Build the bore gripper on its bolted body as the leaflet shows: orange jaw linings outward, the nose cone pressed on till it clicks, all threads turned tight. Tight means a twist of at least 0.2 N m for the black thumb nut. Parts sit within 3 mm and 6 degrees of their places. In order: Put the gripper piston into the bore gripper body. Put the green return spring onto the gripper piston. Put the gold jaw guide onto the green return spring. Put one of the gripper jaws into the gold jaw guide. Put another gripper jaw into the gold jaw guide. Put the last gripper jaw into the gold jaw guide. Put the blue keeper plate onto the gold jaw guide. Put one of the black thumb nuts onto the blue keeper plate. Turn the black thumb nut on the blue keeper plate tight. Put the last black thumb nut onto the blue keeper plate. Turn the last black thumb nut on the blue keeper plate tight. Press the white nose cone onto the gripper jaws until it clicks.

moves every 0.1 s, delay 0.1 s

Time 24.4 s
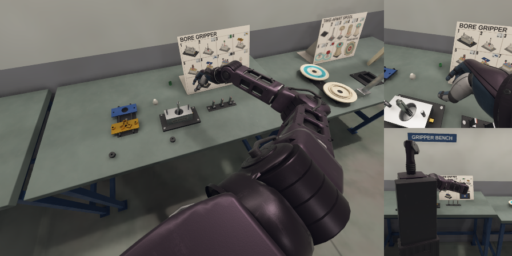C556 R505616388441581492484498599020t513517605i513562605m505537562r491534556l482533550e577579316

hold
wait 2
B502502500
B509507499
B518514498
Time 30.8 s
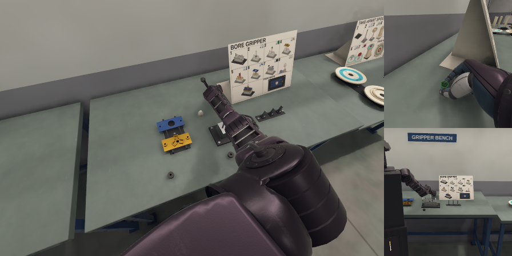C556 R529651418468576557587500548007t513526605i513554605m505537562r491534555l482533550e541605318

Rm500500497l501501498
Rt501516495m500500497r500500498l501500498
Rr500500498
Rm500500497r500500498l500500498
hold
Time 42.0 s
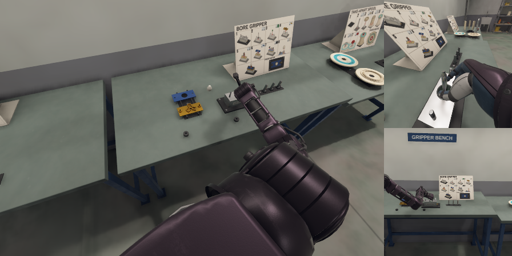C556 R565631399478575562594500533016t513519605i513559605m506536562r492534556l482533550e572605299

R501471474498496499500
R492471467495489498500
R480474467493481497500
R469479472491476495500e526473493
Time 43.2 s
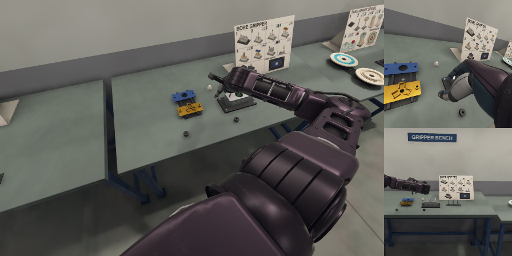C556 R528615376470594512536499593016t513519605i513559605m506536562r492534556l482533550e589573307

R460511503497477491500
R458516506498475490500
R457522508500473489500
R460528511501473489500
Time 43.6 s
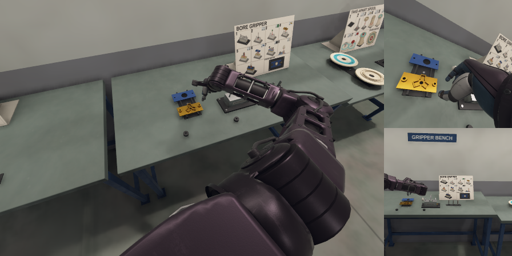C556 R511621377482598500501500600016t513519605i513559605m506536562r492534556l482533550e578580315

R466535515502474489500
R477536515503480492500
R488533513502488496500
R496522508
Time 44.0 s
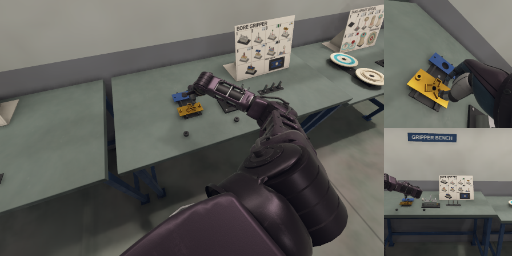C556 R500635383496600498469501595016t513519605i513559605m506536562r492534556l482533550e564590320

R500510503501499499500
hold
hold
hold
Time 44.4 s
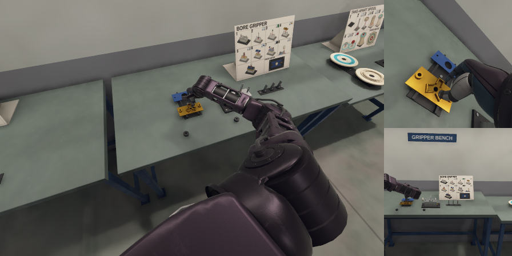C556 R500639385497600499467500594016t513519605i513559605m506536562r492534556l482533550e561592320

Rt500499500i500502500m500500501
Rt500492501i501510502m499501512
Rt500482501i503520501m498512530
Rt500475499i505525499m498535539
Rt500478497i505520497m500546530
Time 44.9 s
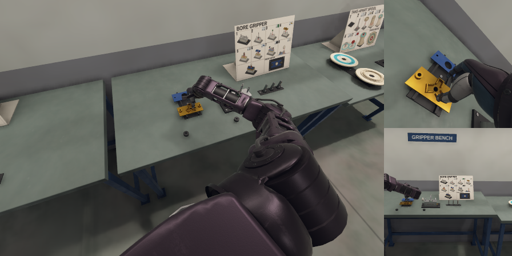C556 R500639385497600499467500594038t512507606i514574607m504541585r492534556l482533550e561592320

Ri505511497m502538513
Rm502523502
Rm501510499
Ri500502499
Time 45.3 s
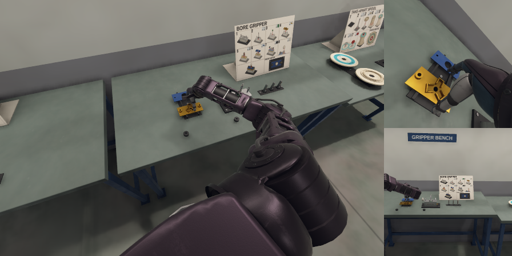C556 R500639385497600499467500594081t512490603i520587605m505587606r492534556l482533550e561592320

hold
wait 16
R499510499t500507502i500497500m500495500
R498518499i500497500
R498517499t500506501i500498500m500495500
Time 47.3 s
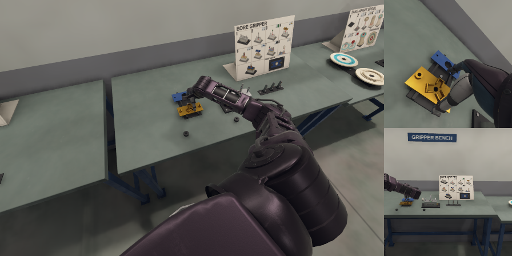C556 R500641385497600499467500594081t512491603i519585606m505588605r492534556l482533550e561593320

R499510499i501502499m500496500
R500506499i501503498
R500505499i501503498
R500506499t500504501i500506499m500499500
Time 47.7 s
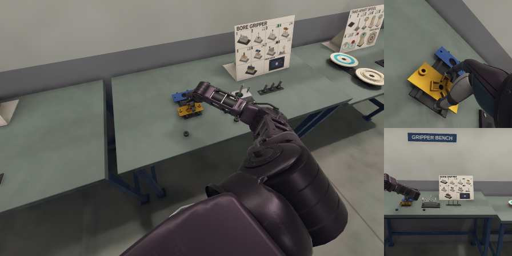C556 R499646385497600499467500594071t512497604i520579607m505582605r492534556l482533550e559595319

R499506499t500509501i500503499m500496500r500500498l500500498
R499506499t500499500i500502498m500501500r499500500l500500499
R500505499i500499499m500501500l500500501
R500503499r500500501l500500501
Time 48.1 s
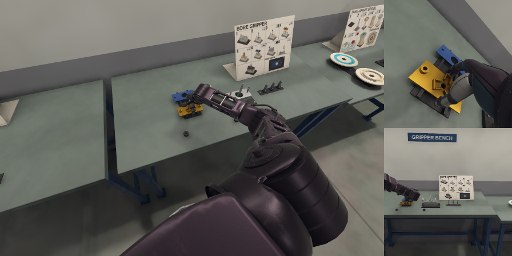C556 R499649385497600499467500594066t513502605i520582606m505580605r492534555l482533549e559596318

hold
hold
Rt500504500i500495500m500495500
hold
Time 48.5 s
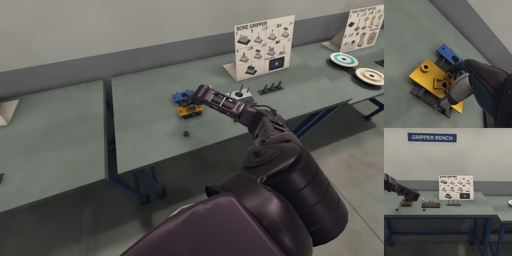C556 R499650385497600499467500594072t512497605i520581605m505581605r492534556l482533550e558596318

Rt500504500i500495500m500495500
Rt500504500i500495500m500495500
Rt500504500i500495500m500495500
Rt500504500i500495500m500495500
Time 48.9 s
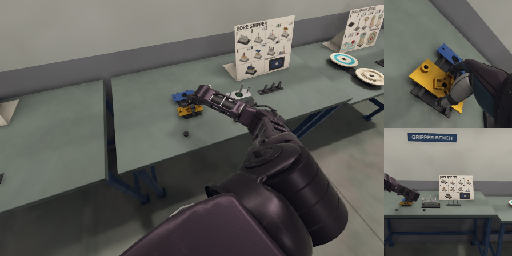C556 R499650385497600499467500594059t512503605i520574605m505574605r492534556l482533550e558596318

Rt501500500i500499500m500499500
Rt500505500i500498500m500498499r500500499
Rt500510500i500496500m500496499r500500497l500500498
Rt500512500l501500498
Rt500512500i500494500m500494500l501500498
Rr500500498l501500498
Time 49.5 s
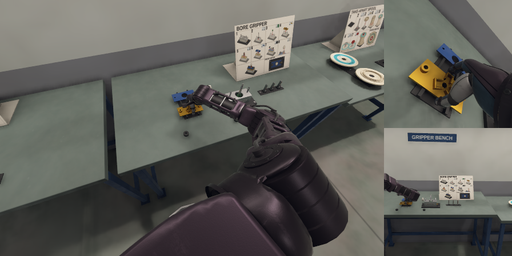C556 R499650385497600499467500594056t513504605i520573605m505573605r492534553l482533548e558596318

Rr500500498
Rr500500498l500500498
hold
R500496499r500500498l500500498
R501483500
R504468501
